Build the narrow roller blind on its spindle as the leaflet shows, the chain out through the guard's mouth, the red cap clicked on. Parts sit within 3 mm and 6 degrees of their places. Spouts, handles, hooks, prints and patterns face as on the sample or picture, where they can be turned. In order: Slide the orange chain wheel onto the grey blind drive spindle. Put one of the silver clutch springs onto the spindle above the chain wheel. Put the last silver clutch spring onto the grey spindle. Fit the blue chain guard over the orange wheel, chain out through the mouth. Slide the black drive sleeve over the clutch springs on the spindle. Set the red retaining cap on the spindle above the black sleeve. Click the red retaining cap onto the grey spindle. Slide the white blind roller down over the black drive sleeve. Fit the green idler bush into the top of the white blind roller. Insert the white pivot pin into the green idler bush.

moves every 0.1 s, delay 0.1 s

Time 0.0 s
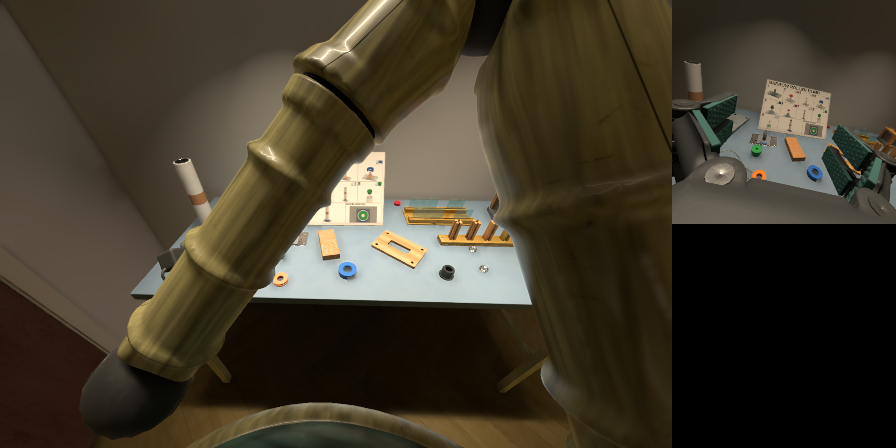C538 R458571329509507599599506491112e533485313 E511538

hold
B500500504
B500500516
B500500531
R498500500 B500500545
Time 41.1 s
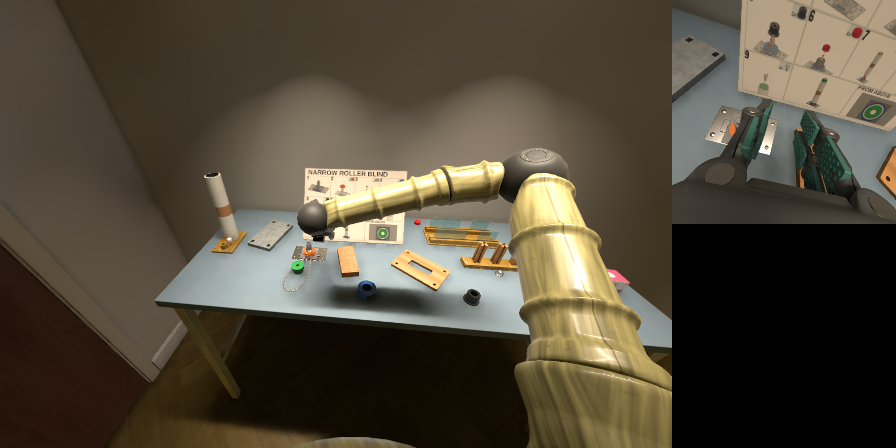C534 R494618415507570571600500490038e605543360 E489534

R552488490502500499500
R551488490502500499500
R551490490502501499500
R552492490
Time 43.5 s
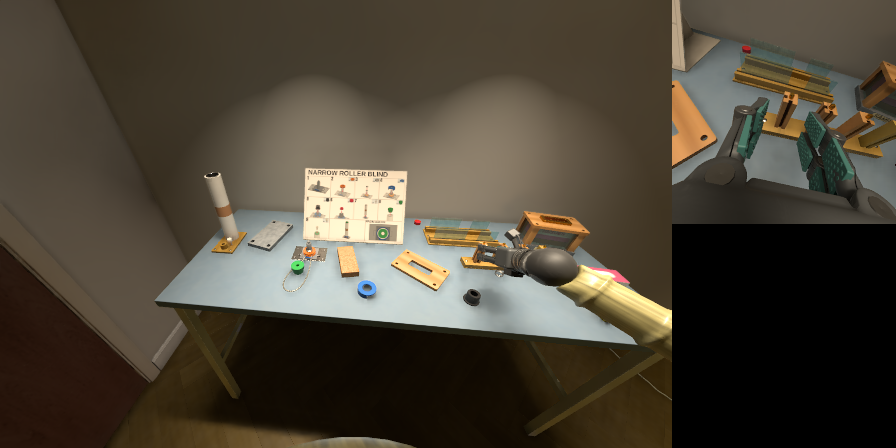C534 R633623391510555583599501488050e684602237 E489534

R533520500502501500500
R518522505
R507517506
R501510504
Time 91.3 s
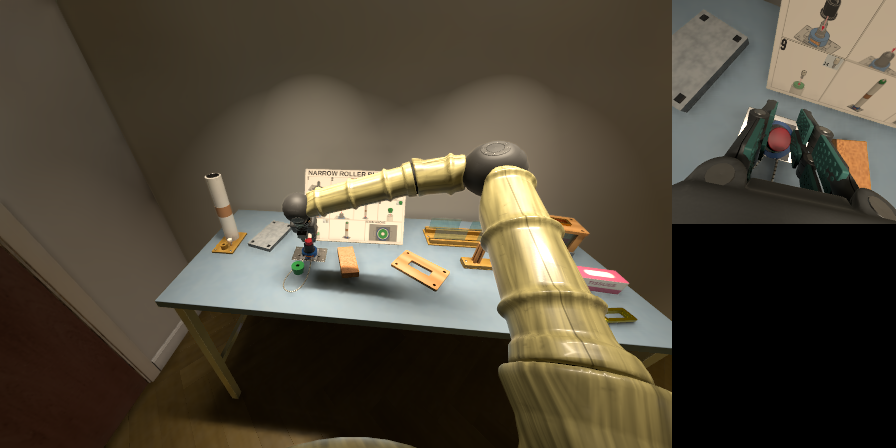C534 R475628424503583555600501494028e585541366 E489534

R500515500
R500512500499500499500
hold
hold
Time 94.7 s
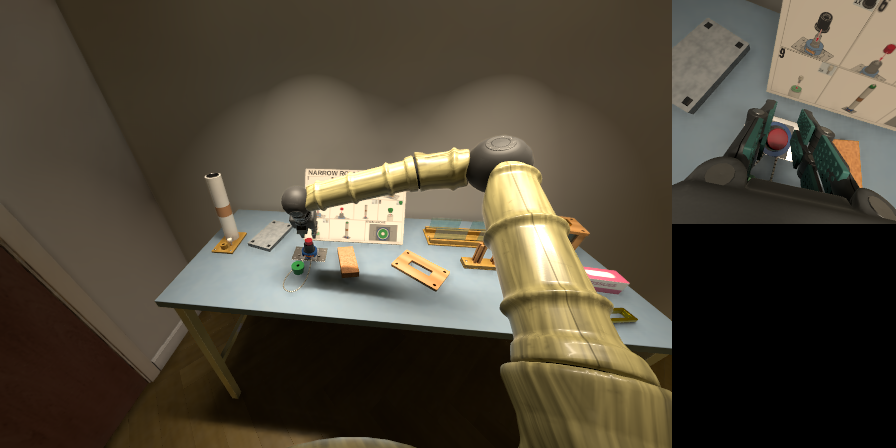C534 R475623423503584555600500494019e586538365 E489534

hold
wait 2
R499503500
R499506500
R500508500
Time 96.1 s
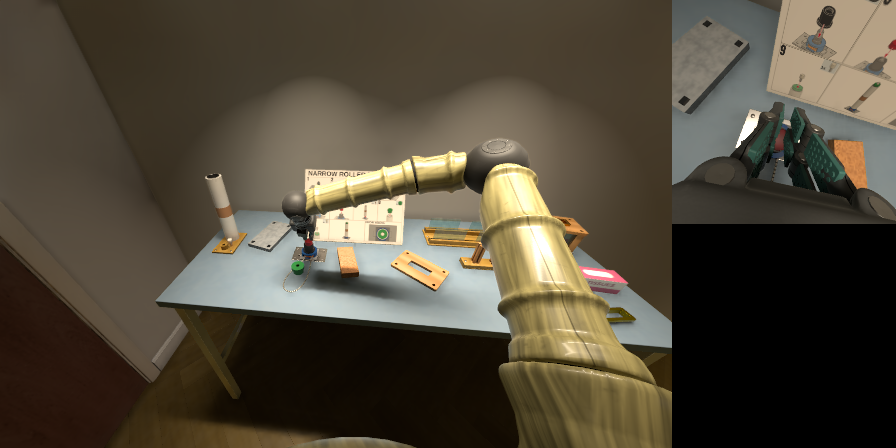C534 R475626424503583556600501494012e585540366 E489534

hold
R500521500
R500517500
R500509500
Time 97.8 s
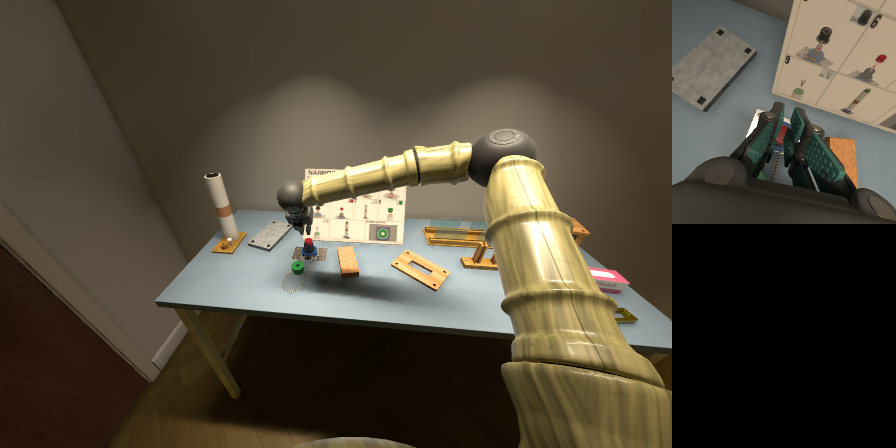C534 R472616421501583555600501497012e585535363 E489534

R456472501504489501500
R455472502504489502500
R455471503504489502500
R455471503504489502540
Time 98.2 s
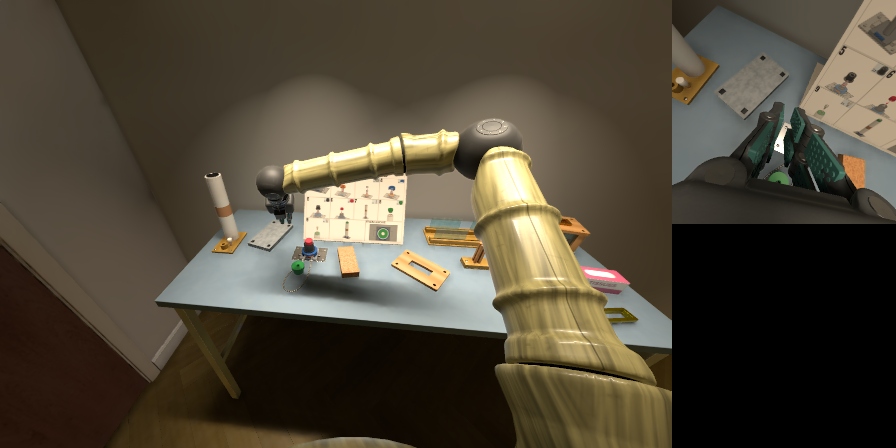C534 R454604421491580559599502512012e575530364 E489534

R455472503505489502540
R455473502505490502540
R456472502506490502540
R455472503506490501525
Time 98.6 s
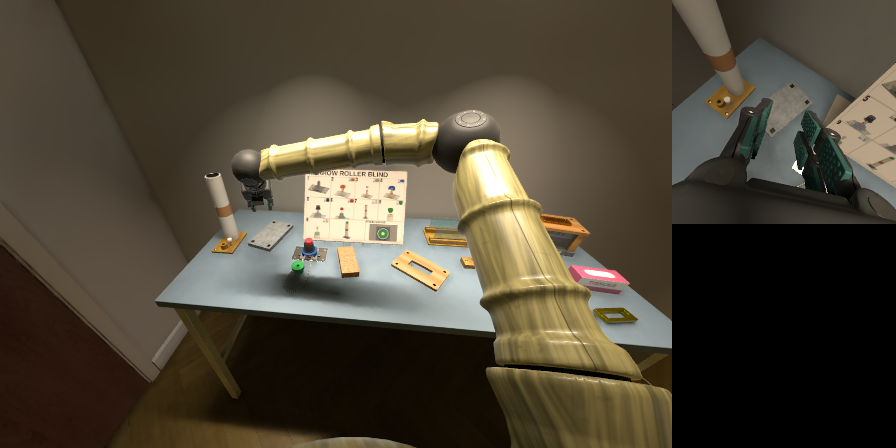C534 R434591422479576561596503528053e563527364 E489534

R455472503506490501500e472499500
R456473503507490502500e475499499
R457475505507490502500e474499498
R460479506506491502500
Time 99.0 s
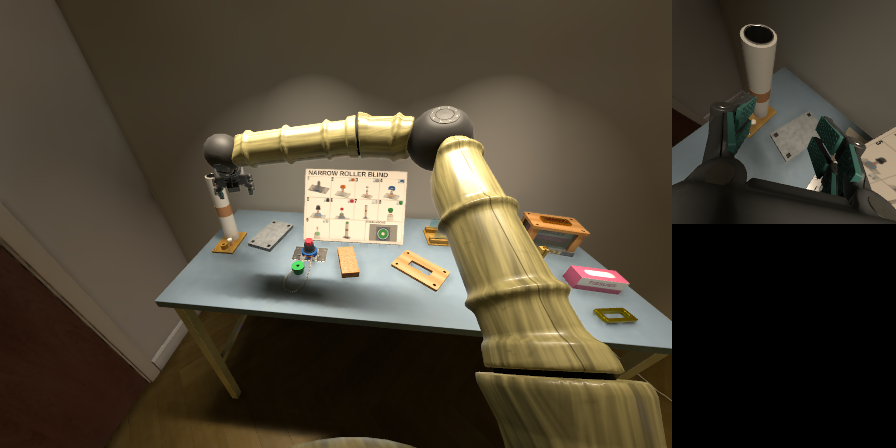C534 R414579423469570564590502543078e550525363 E489534

R467489510504494501500
R478499515502497501500
R487503514
R494503509
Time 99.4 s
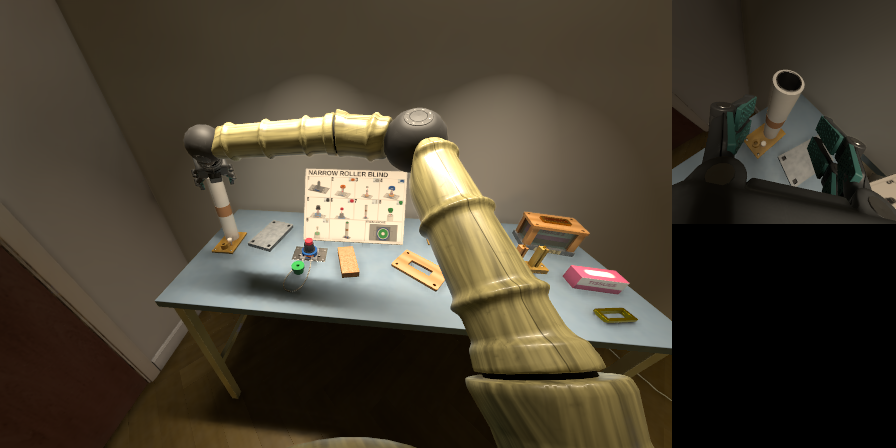C534 R400573428462566565586500551078e539526363 E489534

R498502504501500500500
R499501502
R499501501
hold
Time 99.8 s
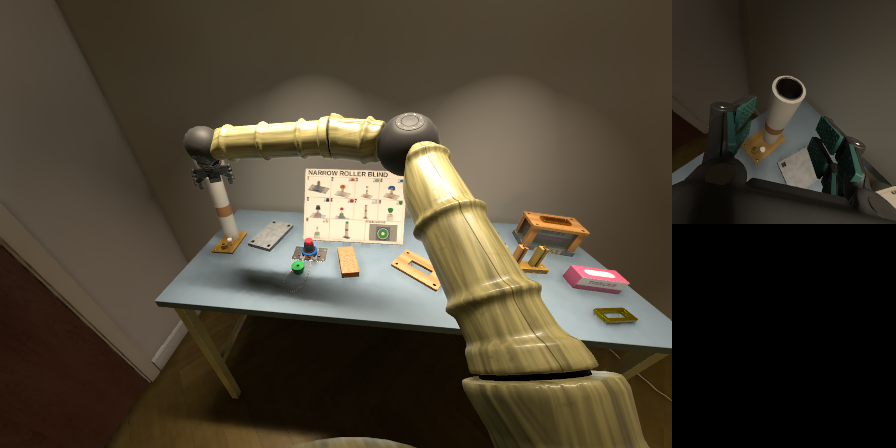C534 R398574430461565565586500551078e537528363 E489534

hold
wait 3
R501500500
hold
hold
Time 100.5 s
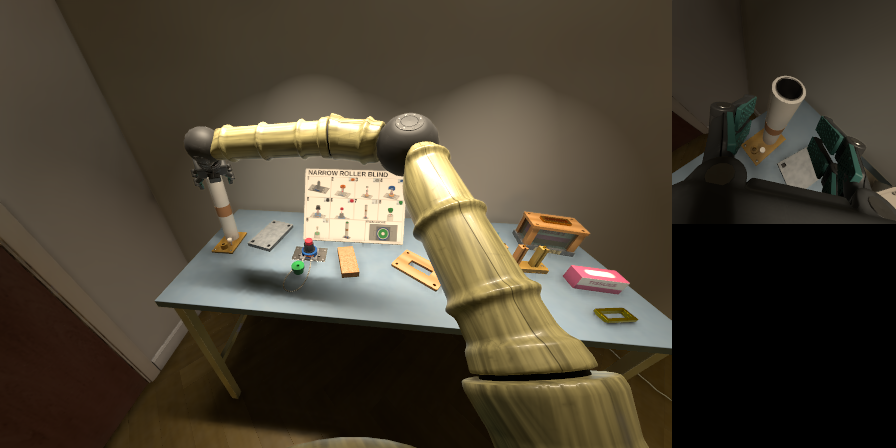C534 R398574430461565565586500551078e537528363 E489534

hold
R498503502
R496507506
R492512512
R489515516
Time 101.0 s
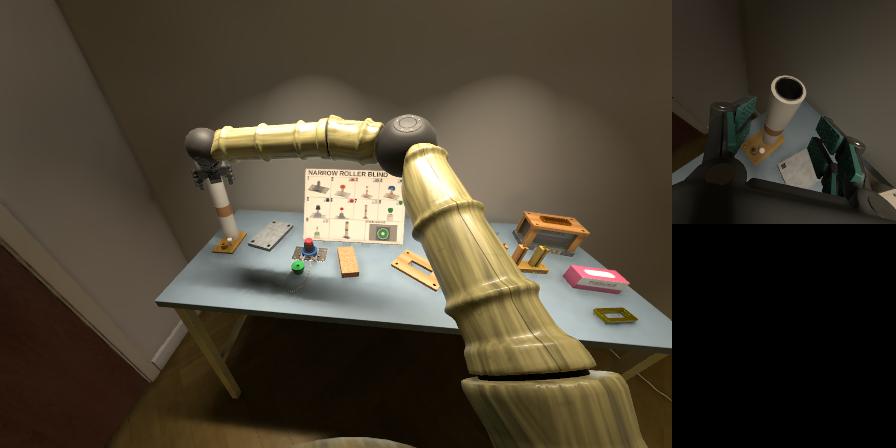C534 R397576432461565565586500551078e536529363 E489534

R488517518
R489517518
R490516516
R491512513
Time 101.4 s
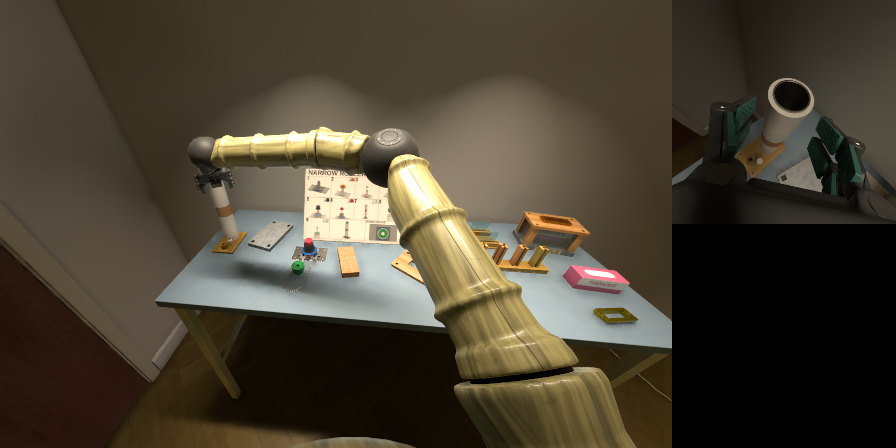C534 R392583439461566565586500551078e528536364 E489534

R493509509
R496504505
R499502502
R500501501
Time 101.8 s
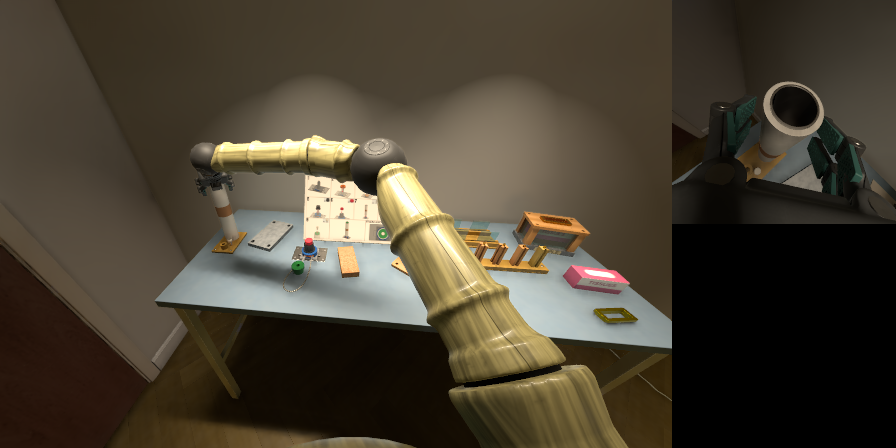C534 R389587444461566565586500551078e524540364 E489534

hold
R499500500500499500500
R499500500500499500466
hold
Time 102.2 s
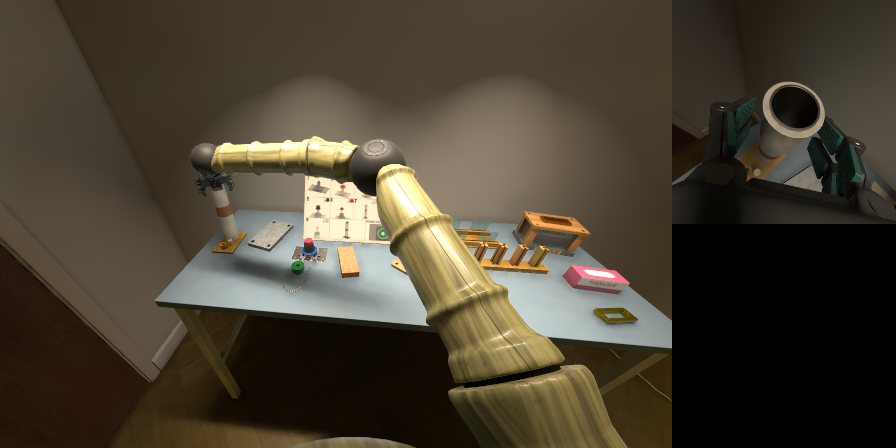C534 R389588444461565565586500552078e524540365 E489534

hold
hold
hold
hold
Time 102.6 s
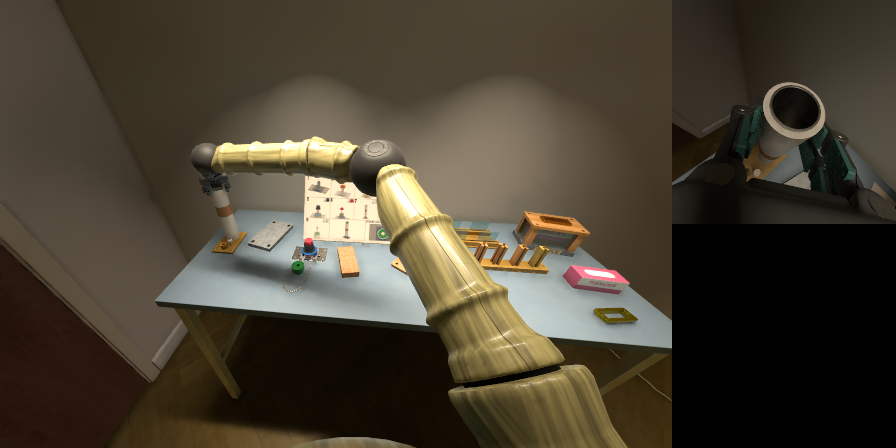C534 R389588444461565565586500552053e524540365 E489534

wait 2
R500495499
R500488499
R500476500
R502467499
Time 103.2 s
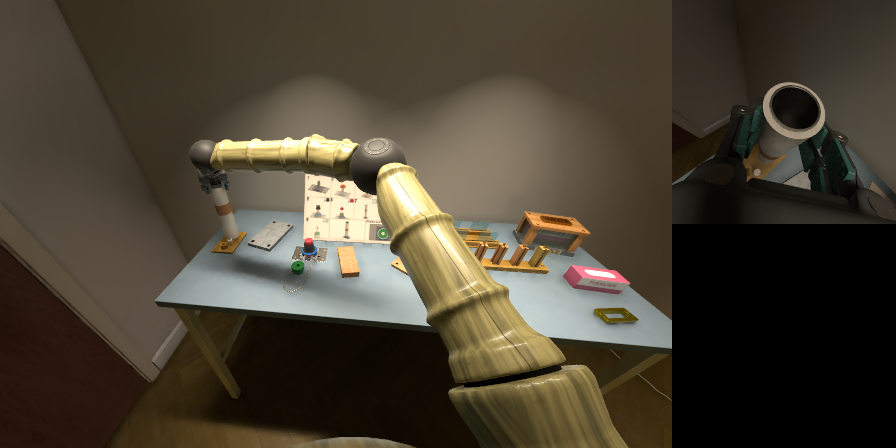C534 R389585444461566564586500552053e524539364 E489534

R510461496
R521462493
R535474489
R546488487
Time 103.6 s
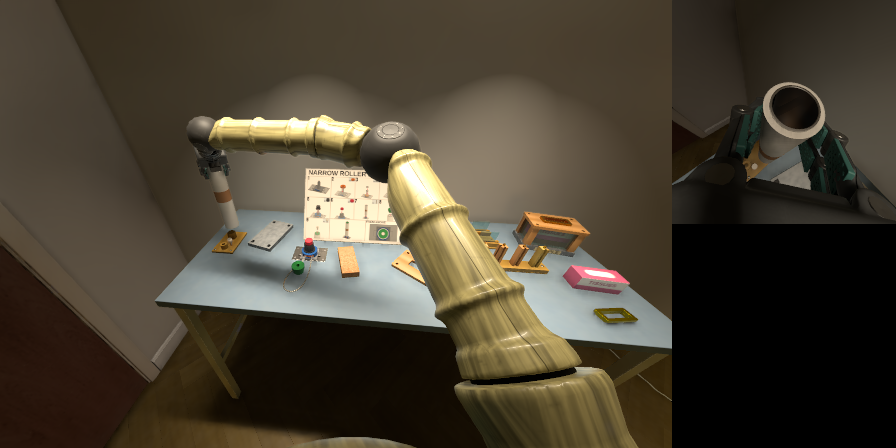C534 R395569442461565565586500552053e529532363 E489534

R550496486
R551498485500500500500
R551497485
R551496485e553495497
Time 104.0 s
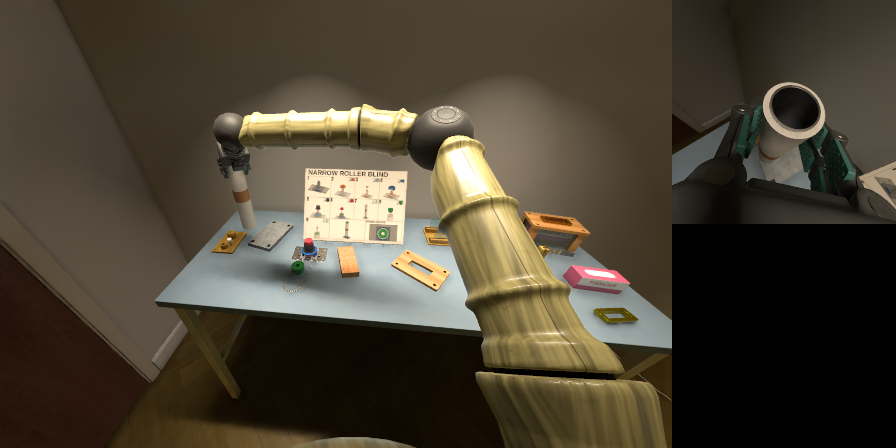C534 R417567436461565565586500552053e552525363 E489534

R551497485e552497495
R550497485e551497492
R551497485
R550497485500501500500
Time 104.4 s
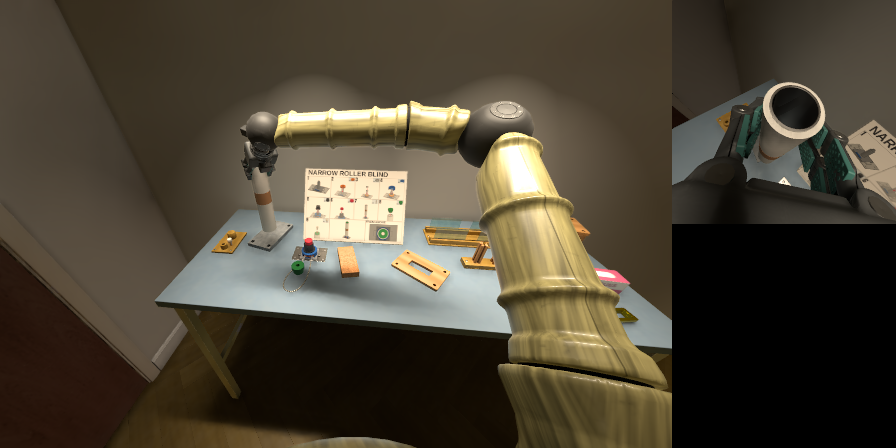C534 R439566429461565565586500552053e575523360 E489534

R550497485
R550497485
R549497485
R546498486
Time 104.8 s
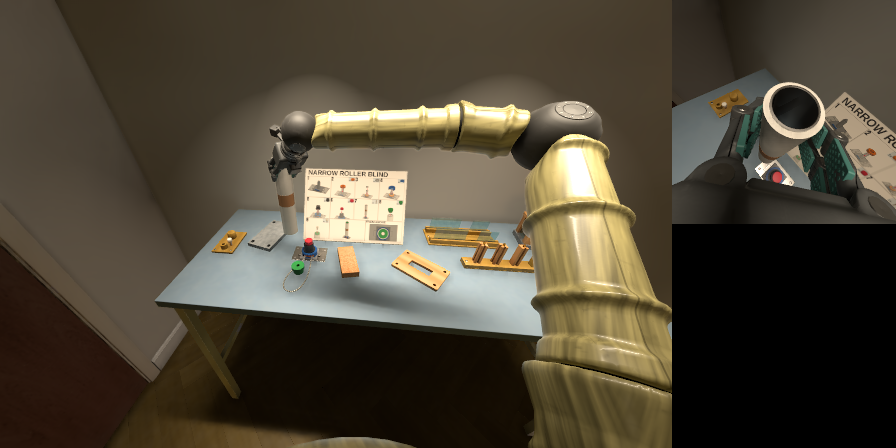C534 R461564423461565566586500551053e597522354 E489534

R536504489e535509488
R524509493
R513511497
R505509498
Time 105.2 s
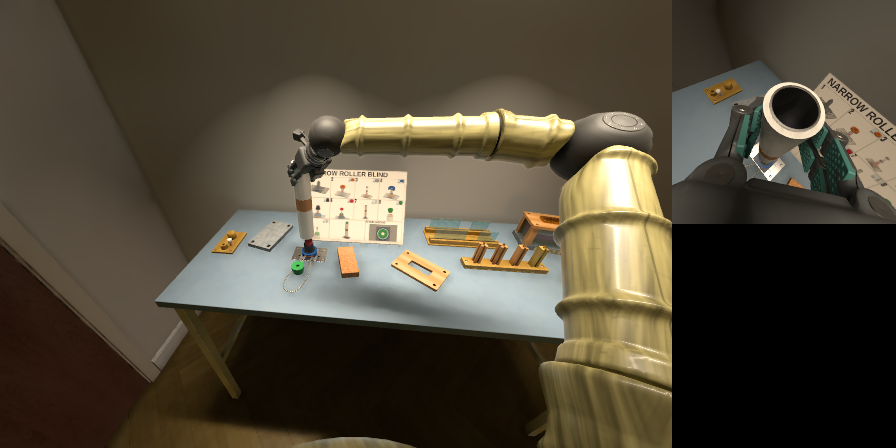C534 R475567419461565565586500551053e613526349 E489534

R501505499
R499503499
hold
R500500500
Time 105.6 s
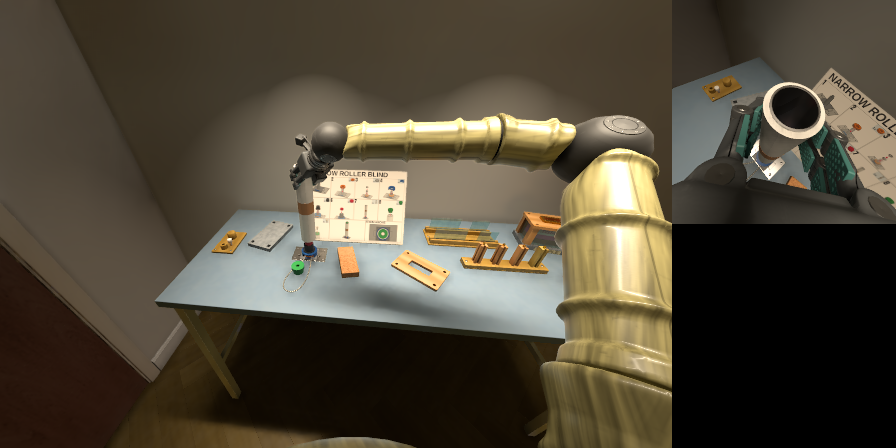C534 R476569419461565565586500551053e614527348 E489534

hold
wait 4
R499498499
hold
hold
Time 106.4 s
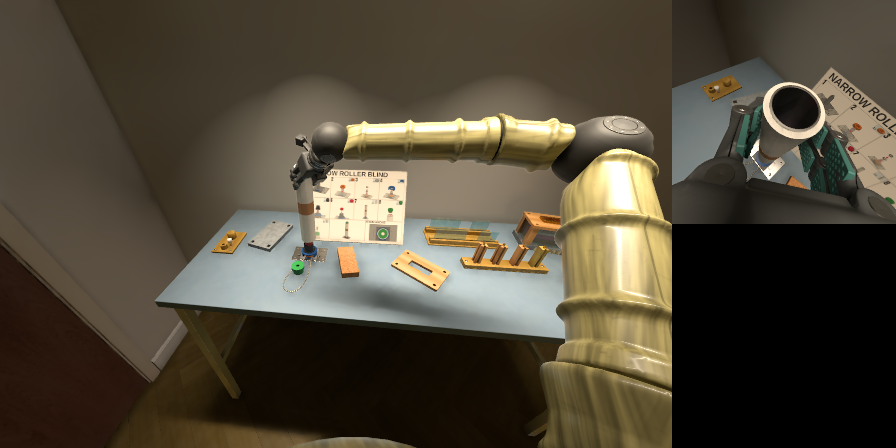C534 R476569419461565565586500551053e614527349 E489534

hold
R499500498
R499501497
R499502498
R500504499
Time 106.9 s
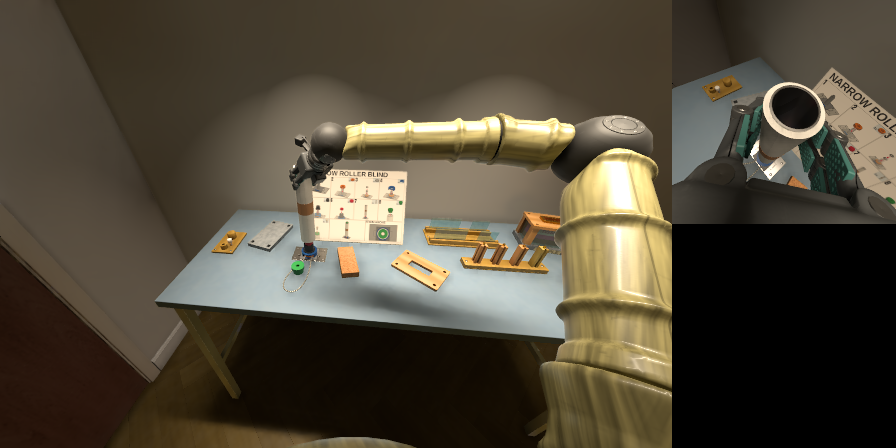C534 R476570419461565565586500551053e614527349 E489534

R500505499
R500505499
R500504499
R500504499
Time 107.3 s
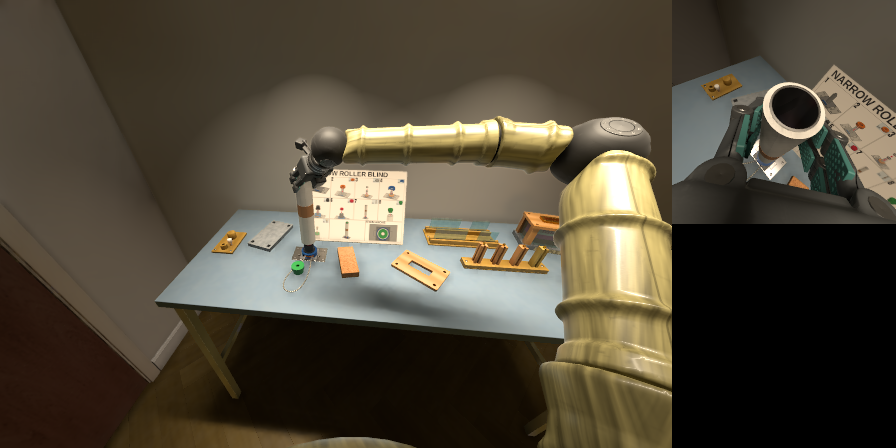C534 R476572418461565565586500551053e614528349 E489534

R500504499
R499505500
R499505500
R500504499
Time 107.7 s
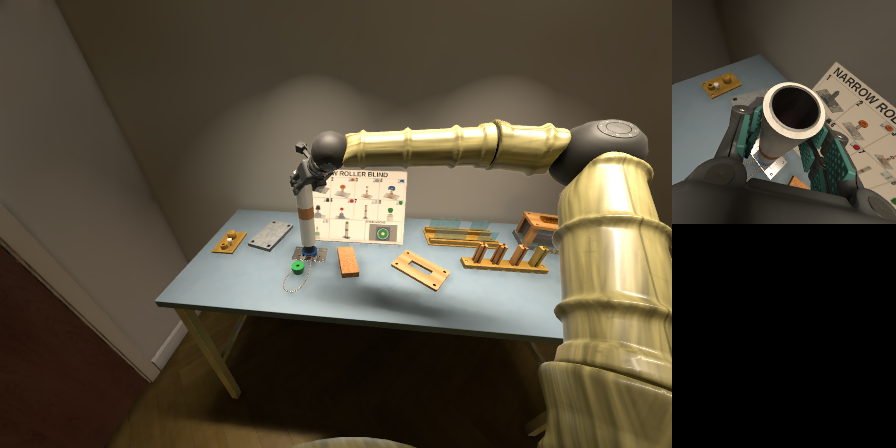C534 R476574418461565565586500551053e614529349 E489534

R500504499
R500505499
R500506500
R500499500
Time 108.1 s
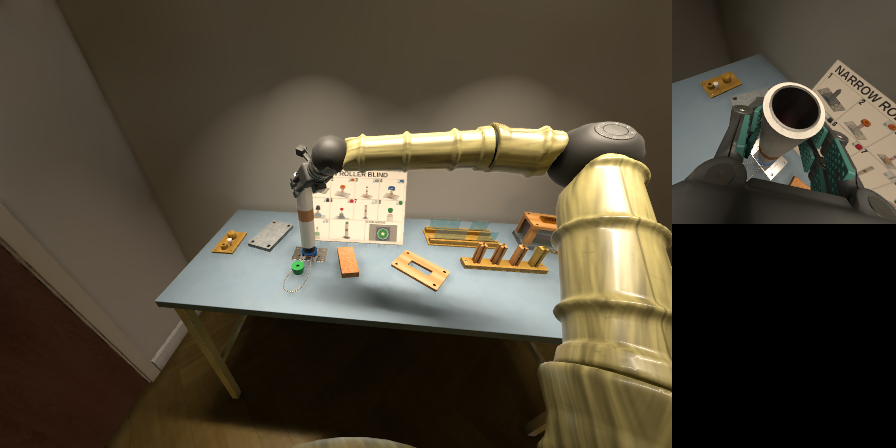C534 R476576418461564566586500551053e614530350 E489534

hold
R499497500
hold
hold
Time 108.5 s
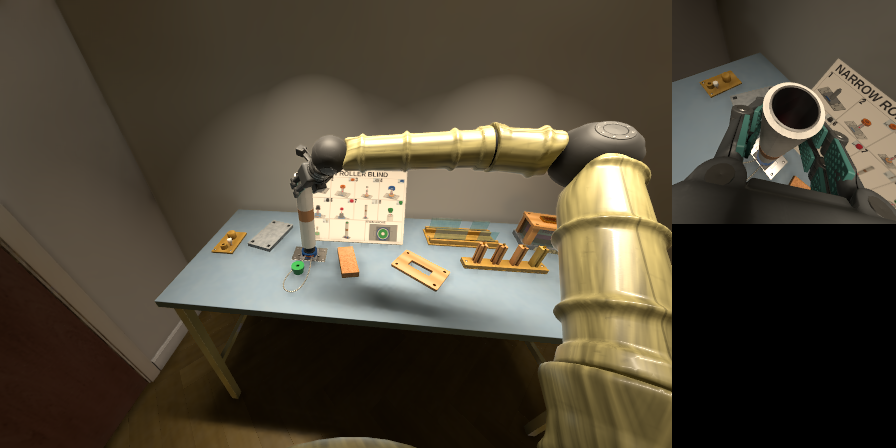C534 R476576418461565565586500551053e614529350 E489534

hold
R500501500
R500505500
R500509500
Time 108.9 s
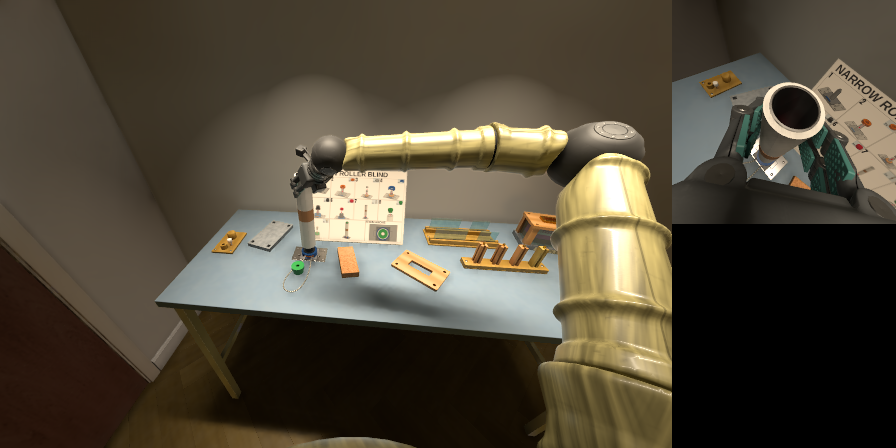C534 R476576419461565565586500551053e614529350 E489534

R500514500
R499517501
R499518502
R499516501
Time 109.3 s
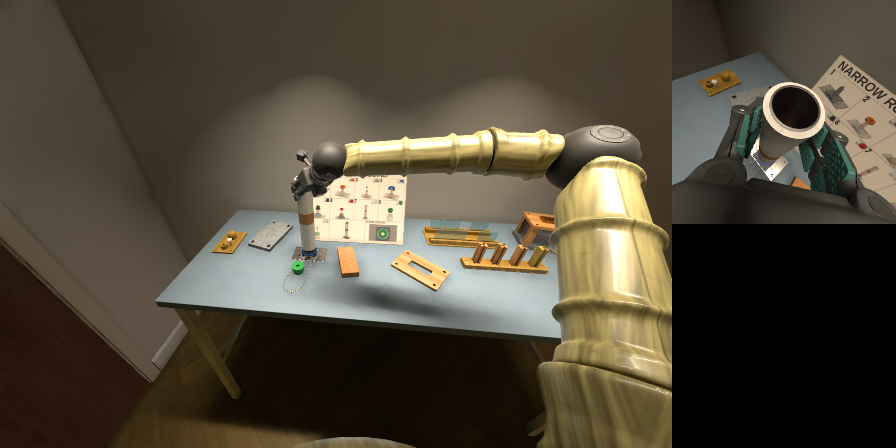C534 R476580419461565566586500551053e614531351 E489534

R499514501
hold
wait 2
R500511502
R500513503
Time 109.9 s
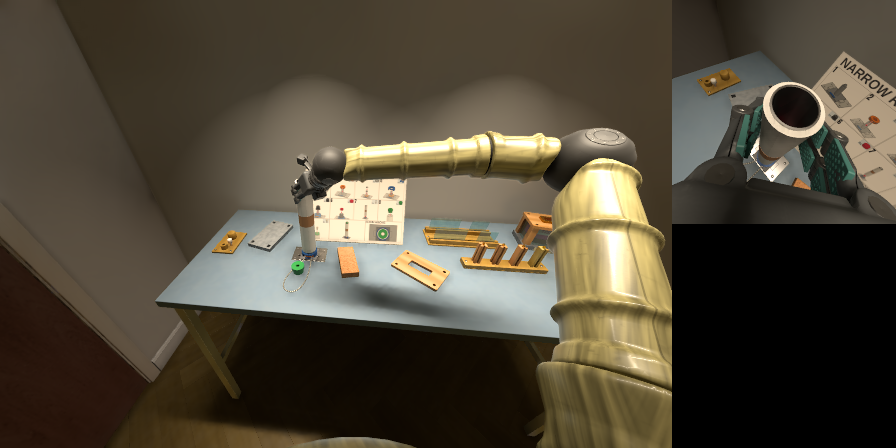C534 R476582419461564566586500551053e614532351 E489534

hold
R499513502
hold
hold
